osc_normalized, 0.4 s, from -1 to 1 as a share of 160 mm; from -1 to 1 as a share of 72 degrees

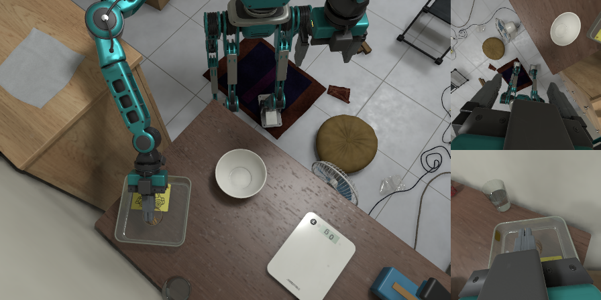R 691 -386 102, 82 -10 -56, -12 -99 1, 1. L 438 51 408, 0 0 -100, 0 -100 0, 94. Camera 850 -195 1024, -33 3 -94, 9 100 0

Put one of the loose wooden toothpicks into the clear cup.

[0.005, -0.003, -0.151, 0.006, -0.001, -0.001, 1.00, 0.000, 0.000, 0.000, 0.000, 0.000, 0.000, -1.00]
